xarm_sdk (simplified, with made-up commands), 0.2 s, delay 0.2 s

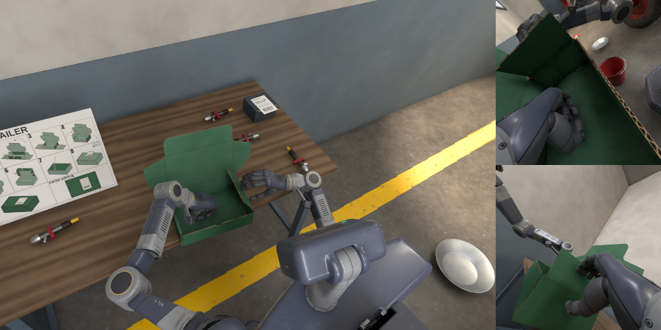R 474 -183 96, 36 79 -49, 21 45 87, 61, tips 15 9 125, 21 85 125, 4 85 125, -13 85 121, -28 87 109. L 527 -31 -5, 0 -1 -100, 14 99 -1, 0, tips 18 -36 103, 19 -58 104, 6 -43 73, -10 -41 65, -21 -40 58. Base. Camera -49 333 1085, 48 -45 -75, -60 -79 9
right.set_servo_cartesian([473.7, -182.6, 95.5, 119.6, -0.1, 155.3])
right.set_gripper_position(541)
right.move_thumb(15.2, 9.0, 124.7)
right.move_index(20.7, 85.2, 125.1)
right.move_middle(3.6, 84.9, 125.3)
right.move_ring(-12.7, 84.6, 121.4)
right.move_little(-27.9, 87.2, 109.2)
left.set_servo_cartesian([527.0, -31.1, -4.8, -179.6, 0.2, 171.7])
left.set_gripper_position(0)
left.move_thumb(17.6, -35.6, 103.2)
left.move_index(19.2, -57.6, 103.8)
left.move_middle(6.5, -43.3, 73.0)
left.move_ring(-10.1, -40.8, 64.8)
left.move_little(-21.5, -39.6, 58.2)
base.move(0.0, 0.0, 0.0)

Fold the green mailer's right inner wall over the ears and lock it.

right.set_servo_cartesian([476.5, -171.5, 99.7, 119.9, -0.1, 155.5])
right.set_gripper_position(550)
right.move_thumb(15.3, 9.2, 124.7)
right.move_index(22.2, 86.5, 125.8)
right.move_middle(3.7, 84.9, 125.3)
right.move_ring(-12.7, 84.6, 121.3)
right.move_little(-27.8, 87.4, 109.2)
left.set_servo_cartesian([526.5, -29.6, -13.2, -180.0, 0.0, 171.6])
left.set_gripper_position(57)
left.move_thumb(17.6, -31.6, 106.1)
left.move_index(18.1, -62.4, 107.8)
left.move_middle(6.4, -43.4, 72.4)
left.move_ring(-10.1, -40.8, 65.0)
left.move_little(-21.2, -39.6, 58.2)
